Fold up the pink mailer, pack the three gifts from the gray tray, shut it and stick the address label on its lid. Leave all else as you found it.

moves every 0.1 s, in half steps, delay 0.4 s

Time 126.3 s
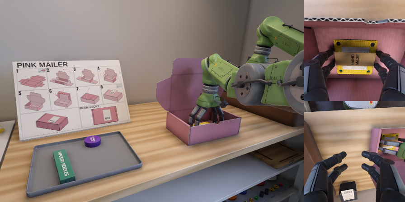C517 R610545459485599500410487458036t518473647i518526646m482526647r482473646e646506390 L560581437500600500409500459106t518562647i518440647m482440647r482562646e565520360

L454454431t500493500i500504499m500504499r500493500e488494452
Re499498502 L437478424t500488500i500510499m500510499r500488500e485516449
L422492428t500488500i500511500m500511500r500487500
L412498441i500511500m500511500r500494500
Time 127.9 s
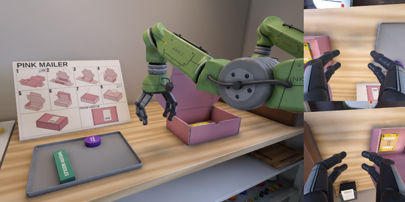C517 R610545459485599500410487458036t518473647i518526646m482526647r482473646e646505390 L501560403502600500409502459074t518546646i518456646m482456646r482545647e545515346

L398500497
L395500498
L405512498
L427534498
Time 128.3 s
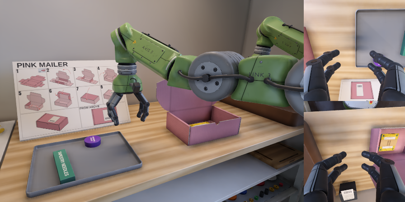C517 R610545459485599500410487458036t518473647i518526646m482526647r482473646e646505390 L477561402502600500409502459074t518545646i518455646m482456646r482545647e530512352

L454538499501500506500
L480518500
hold
hold
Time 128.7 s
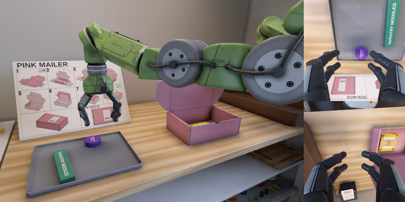C517 R609545459486599500410487458036t518473647i518526646m482526647r482473646e646505390 L458562402502600500409502459074t518545646i518455646m482455646r482545647e518508356

hold
hold
hold
L506498502
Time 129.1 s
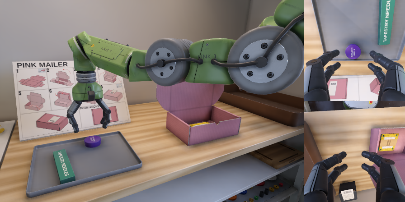C517 R609545459486599500410487458036t518473647i518526646m482526647r482473646e646505390 L451567401500600500409500459074t518545646i518455646m482455646r482545647e514508357

L506498502
hold
hold
L503520500e500496500
